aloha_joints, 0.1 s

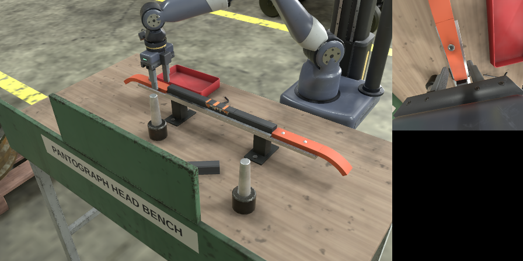R joints 38 47 52 0 81 49, 508 -355 111, -1 0 -100, -100 -5 1, 48. Torso joints 443. Base. Camera 1292 498 744, -60 -54 -59, -64 76 -5
[0.669, 0.820, 0.914, -0.004, 1.414, 0.851, 0.44, 0.443, 0.000, 0.000, 0.000]

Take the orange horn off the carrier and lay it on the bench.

[0.653, 0.804, 0.965, -0.004, 1.380, 0.902, 0.44, 0.443, 0.000, 0.000, 0.000]
